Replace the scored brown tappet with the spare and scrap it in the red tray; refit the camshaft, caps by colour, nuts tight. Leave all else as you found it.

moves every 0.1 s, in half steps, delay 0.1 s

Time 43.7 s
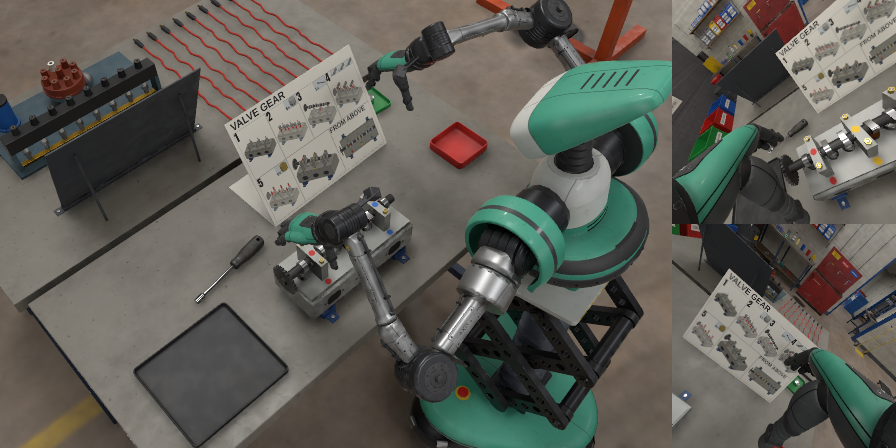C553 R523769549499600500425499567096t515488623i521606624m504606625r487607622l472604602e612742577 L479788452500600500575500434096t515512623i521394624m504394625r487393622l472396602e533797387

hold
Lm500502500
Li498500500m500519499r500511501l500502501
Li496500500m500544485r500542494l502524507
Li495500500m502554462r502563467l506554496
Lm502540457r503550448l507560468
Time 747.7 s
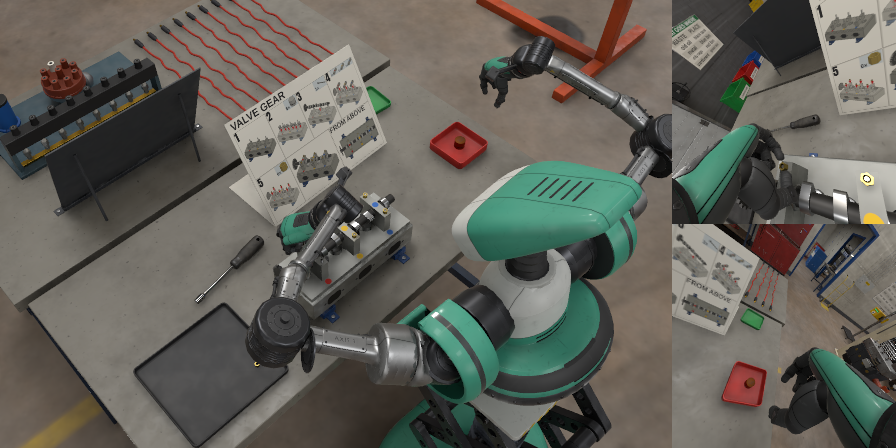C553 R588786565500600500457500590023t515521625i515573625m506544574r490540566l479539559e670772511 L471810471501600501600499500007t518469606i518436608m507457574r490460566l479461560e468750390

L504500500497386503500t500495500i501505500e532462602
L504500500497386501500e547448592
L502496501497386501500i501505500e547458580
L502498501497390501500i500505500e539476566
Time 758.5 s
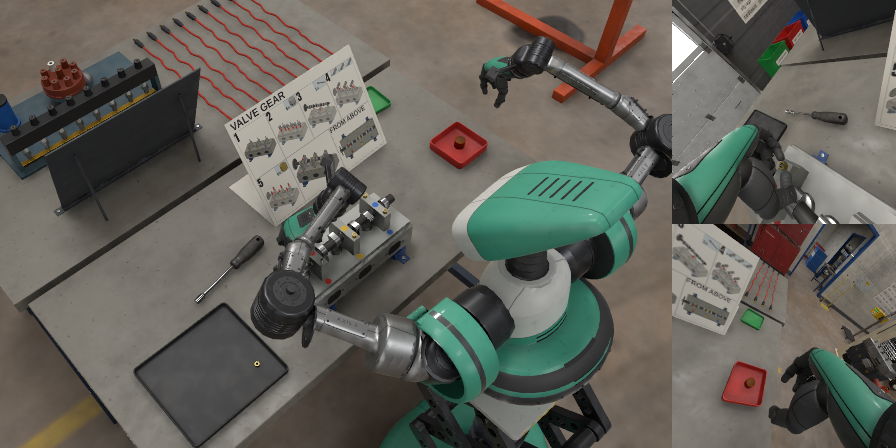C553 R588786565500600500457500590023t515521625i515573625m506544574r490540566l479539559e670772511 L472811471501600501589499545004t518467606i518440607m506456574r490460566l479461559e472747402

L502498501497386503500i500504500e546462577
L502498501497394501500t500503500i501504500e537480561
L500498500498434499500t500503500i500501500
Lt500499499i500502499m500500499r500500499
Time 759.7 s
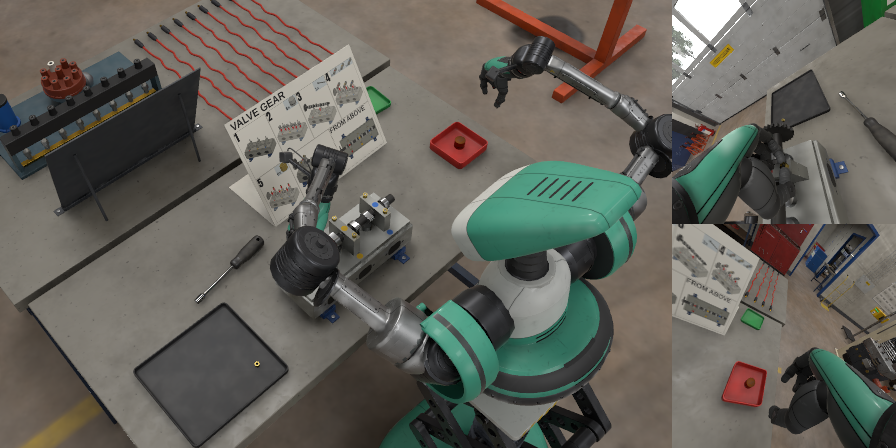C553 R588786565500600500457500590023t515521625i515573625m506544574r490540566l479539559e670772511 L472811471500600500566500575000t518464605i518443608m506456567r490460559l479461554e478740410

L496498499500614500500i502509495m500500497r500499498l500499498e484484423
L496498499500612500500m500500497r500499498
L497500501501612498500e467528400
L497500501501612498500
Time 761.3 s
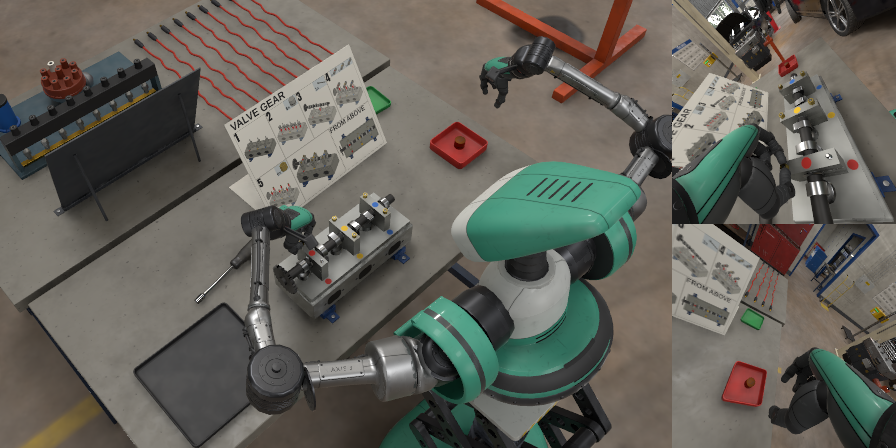C553 R588786565500600500457500590023t515521625i515573625m506544574r490540566l479539559e670772511 L471811472500600500434500425000t518465606i519444608m506455562r490457556l478459551e465766373

L504500501498614499500
L504500501498614499500t501494497i501506497e501496607
L504500500498614499500t500498499i500502499
L503498499497608501500t500501500i500499500
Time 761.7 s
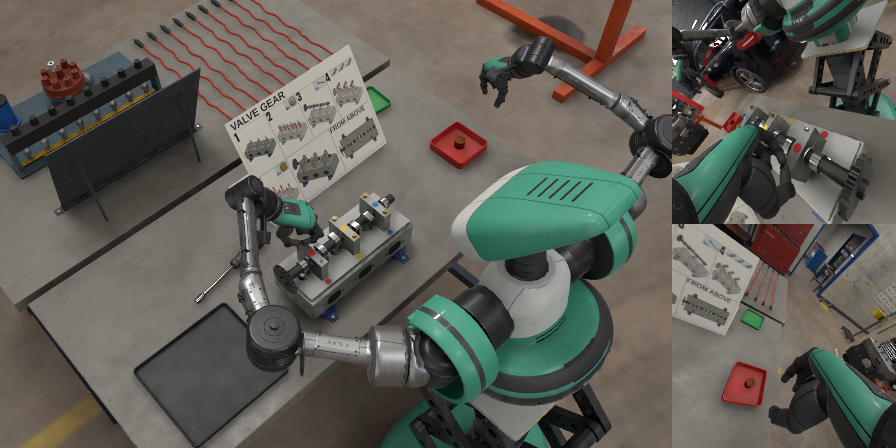C553 R587786565500600500457500590023t515521625i515573625m506544574r490540566l479539559e670772511 L472811472500600501400500498000t518465606i519444608m506455562r490457556l478459551e465767395

L503500499497568501500
L502498501497518501500t500502500i500498499e506492519
L499500497497460501500t500503500i500498500
L499500497497414501500t500505501i500496500
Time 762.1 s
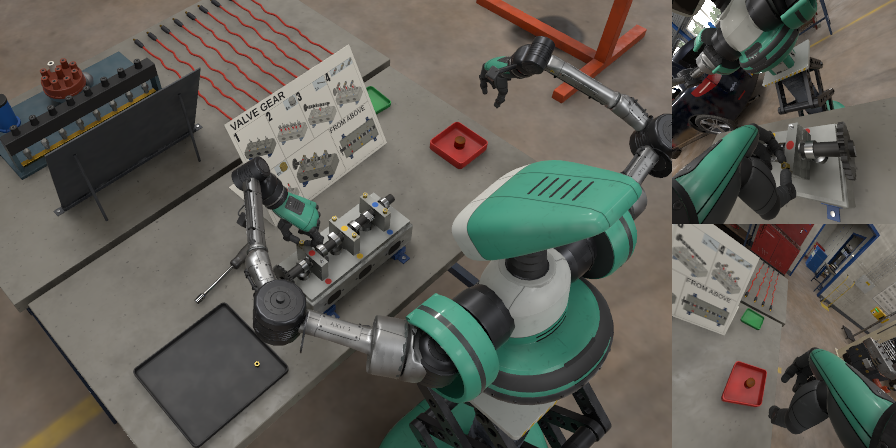C553 R588787566500600500457500590023t515521625i515573625m506544574r490540566l479539559e670772511 L472811473500600501402500522003t518467606i519442608m506455562r490457556l478459551e466766402

L497500497498392499500t499503500i499496500m500500501r500501501l500500501e489502404
L496498499500388500500t499500500i499496500m500501505r500502504l500500503
L498498499500388500500i499498500m500502507r500501503l500501503
L499498497500388500500m500502508r500501506l501502505e509496401
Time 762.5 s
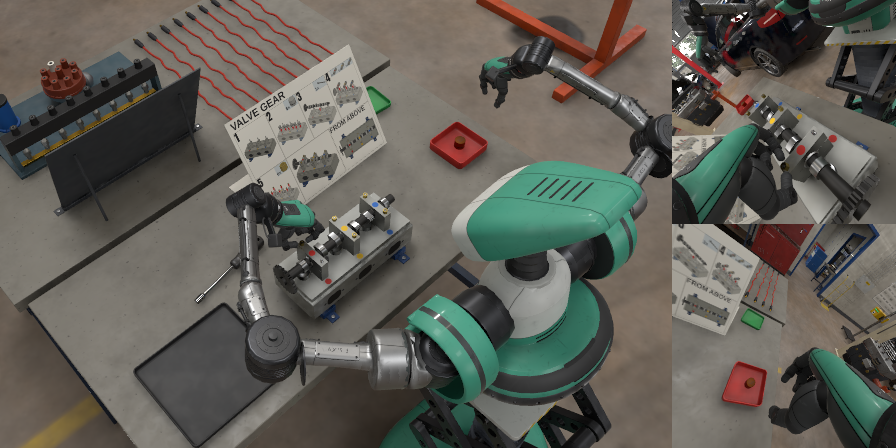C553 R588786565500600500457500590023t515521625i515573625m506544574r490540566l479539559e670772511 L471811472499600499421499439008t517470607i518437608m506456567r490458559l478459553e464767379

L499498497500392500500m500500506l501501503
L499498497502396501500m500499504r500500504l500500503
L501498498502400501500r500500502l500500502
L501500496500402500500m500500502r500500502
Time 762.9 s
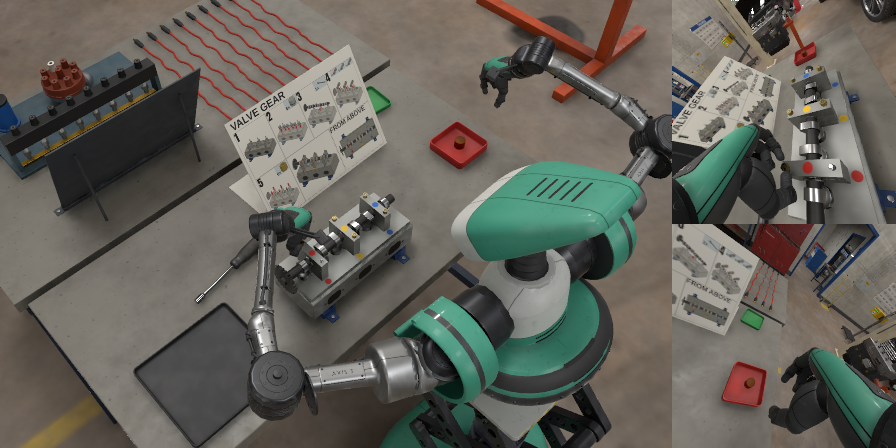C553 R588786565500600500457500590023t515521625i515573625m506544574r490540566l479539559e670772511 L471811472500600499486499401008t517469607i518437608m506456573r490459564l478460558e467766365

L501500496500402500500l501500501e506482489
L501500498501402503500l501500501
L501498498499400502500r500501501
L501500498499396502500
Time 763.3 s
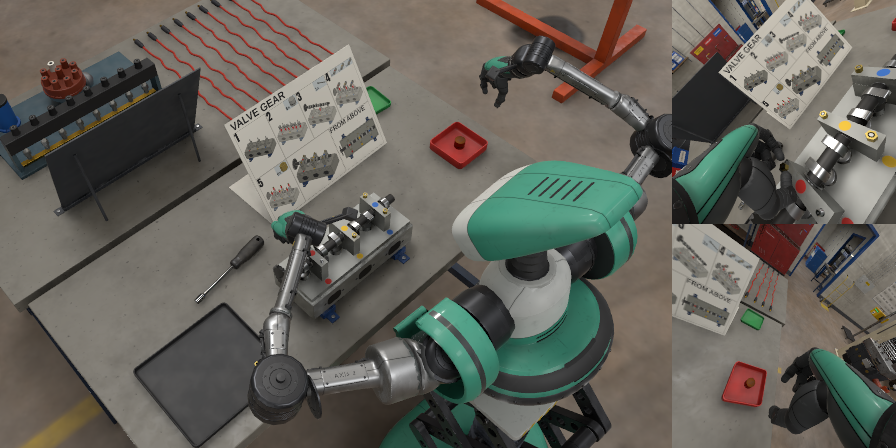C553 R588786565500600500457500590023t515521625i515573625m506544574r490540566l479539559e670772511 L471811471501600500547500412007t517469607i518437608m506457574r490459565l479460559e468763364

L500498500499390502500e494456585
L501500498497388503500
L501498498497388503500
L503500499497388503500e512468611
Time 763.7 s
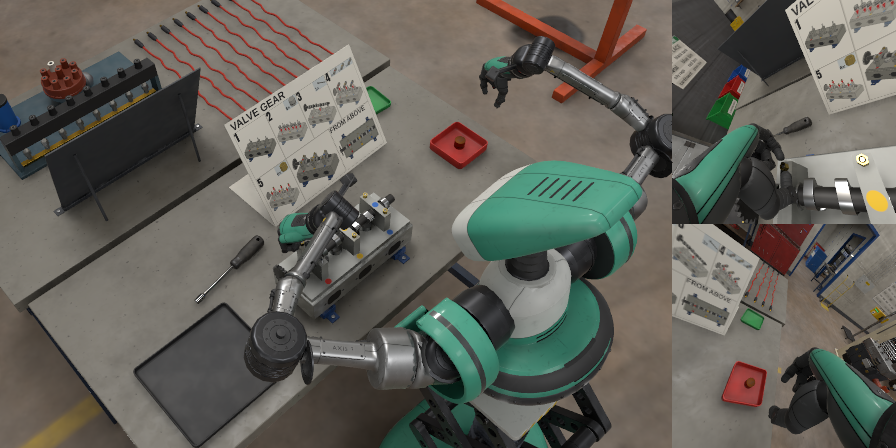C553 R588786565500600500457500590023t515521625i515573625m506544574r490540566l479539559e670772511 L471811471501600501598499482007t517469607i518437608m506457574r490460566l479460559e467755385

L504500500497388501500t500496500i500504500e525458605
L504498500497388501500t500495500i500505500e539446600
L504498500497386503500i500505500e545448590
L503498499497386503500i500505500e549454580
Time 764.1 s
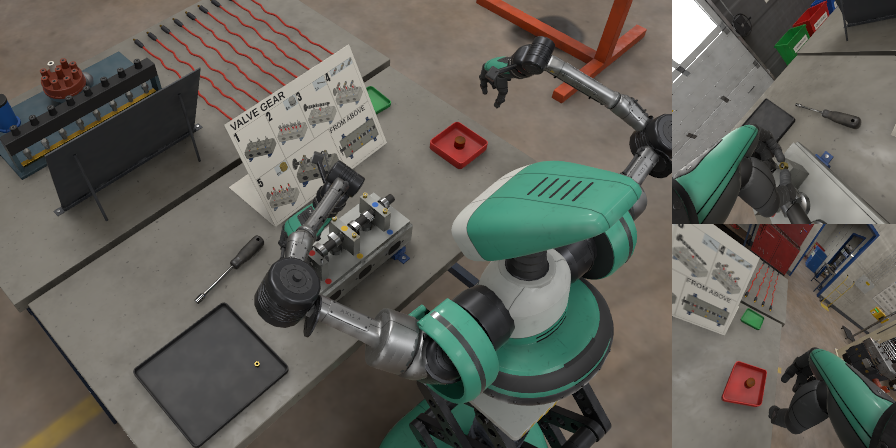C553 R588786565500600500457500590023t515521625i515573625m506544574r490540566l479539559e670772511 L472811471500600501580499561001t517465607i518441608m506457574r490460566l479460559e474745405

L502498501497402501500t500501499i500501499e535478560
L502498501498444499500t501498497i501503498m500500497r500500498l500500499
Lt501495496i501506496r500500497l500500497
L500498500500498500500m500500497
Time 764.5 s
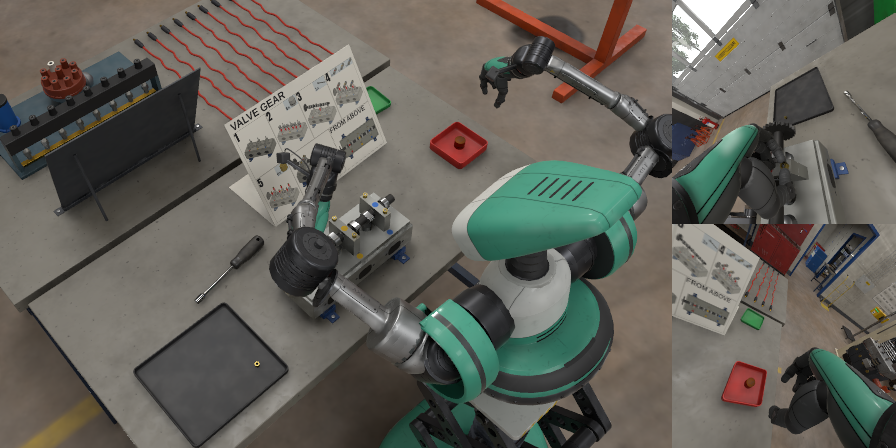C553 R587787566500600500457500590023t515521625i515573625m506544574r490540566l479539559e670772511 L472811471500600500544500590000t518464605i519443607m506456572r490460564l478460558e478742413

Lt500494498i501507497m500500497r500500497l501499498
Lt501494498m500500497r500500497l501499498
L500498500500514500500t501492496i502509495m500500497l501499498
L498498499500556500500t501491496i502510494m500500497r500500497l500500498e496486475
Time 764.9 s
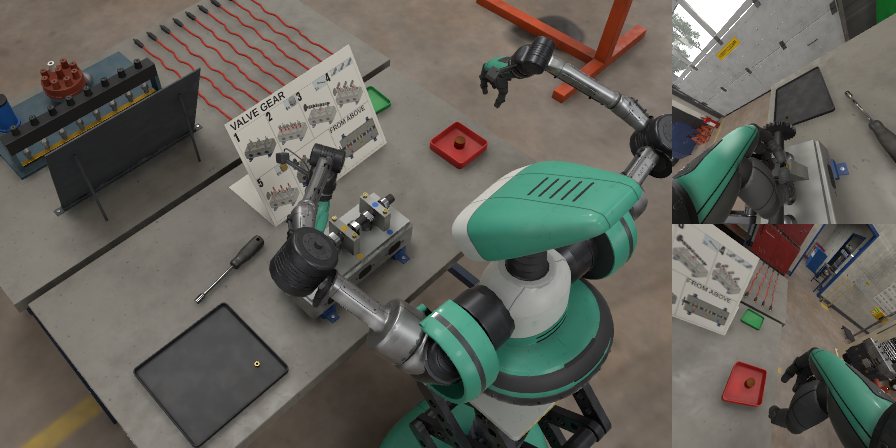C553 R588786565500600500457500590023t515521625i515573625m506544574r490540566l479539559e670772511 L473811471500600500548500588000t518464605i518443608m507456569r490460561l479459555e478742413

L496498499500592500500m500500497l500500498
L496498499500608500500i502511494m500500497r500499497l500500498e487482433
L496500499500610500500m500500497l500499498
L496500500501610498500m500499498
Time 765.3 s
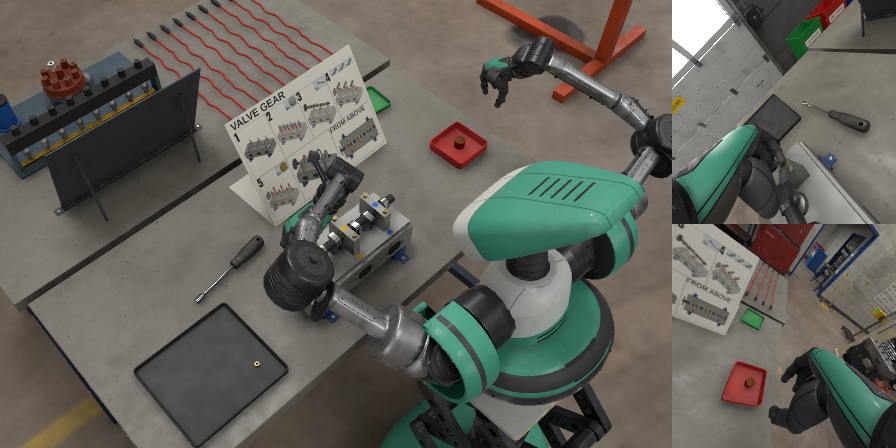C553 R588786565500600500457500590023t515521625i515573625m506544574r490540566l479539559e670772511 L472811471500600500591500542000t518464606i518443608m507456565r490459558l478459552e476739404

L497500501501612498500
L497500503500612500500m500499499r500499499l500500499
L497500503500610500500
L499500504501610498500
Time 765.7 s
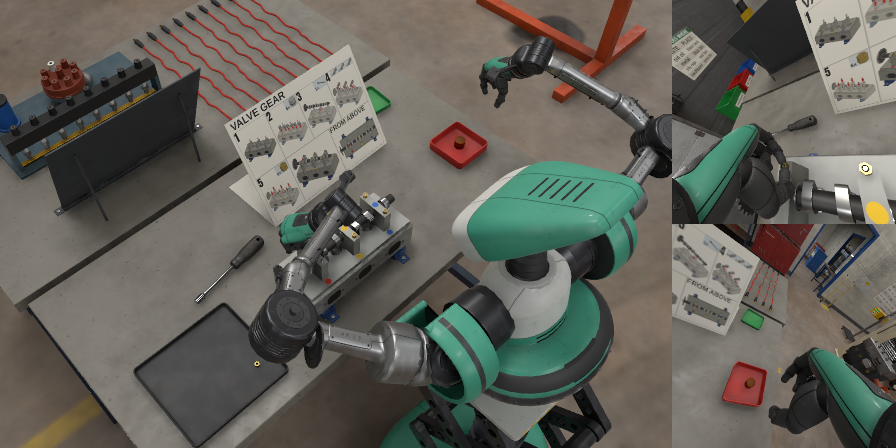C553 R588786565500600500457500590023t515521625i515573625m506544574r490540566l479539559e670772511 L471811471500600500592500461000t517464606i518443608m507455563r490459557l478458551e471745383

L500500504501608498500t501490495r500498499
L500500504502602501500
L501500503502596501500
L501498503502594501500
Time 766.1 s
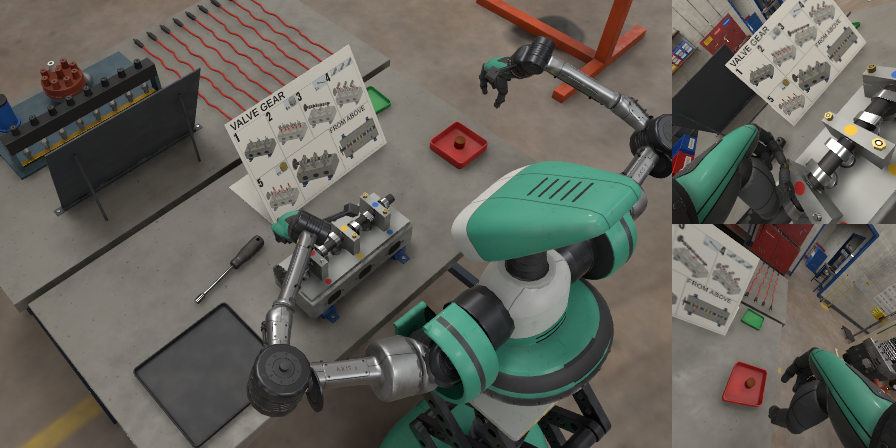C553 R587786565500600500457500590023t515521625i515573625m506544574r490540566l479539559e670772511 L471811471500600500539500408000t517464606i518443608m507455563r490457556l478459551e469757365

L503498503500592500500
L503498503500594500500e487526523
L503500503500598500500e480532542
L503500503501602498500
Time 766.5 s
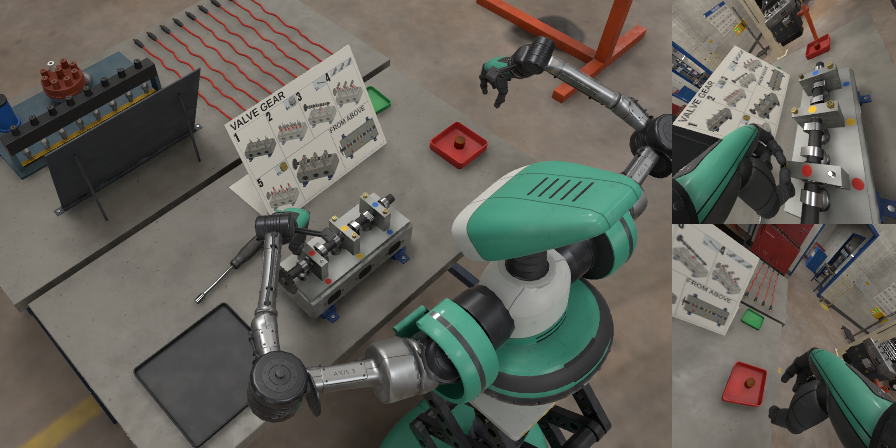C553 R588786565500600500457500590023t515521625i515573625m506544574r490540566l479539559e670772511 L471811472500600499471499404000t518464606i518444608m507455563r490457556l478459551e467763365

L504500501501608498500
L506500502500610500500
L506500500500612500500e494496600
L504500500500612500500
